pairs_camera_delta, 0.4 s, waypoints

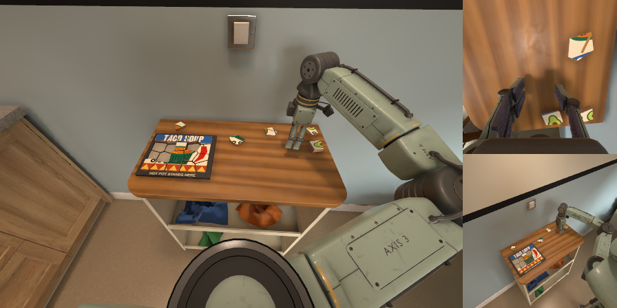R 222 -57 627, -1 67 74, 20 -73 66, 56. Base. Camera 1342, 0 -66 -75

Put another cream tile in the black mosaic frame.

position x=+97 y=-4 z=+14 rotation rx=+0.5 ry=-12.0 rz=-13.9 | base forward=+0 left=+0 turn_left=+0.0
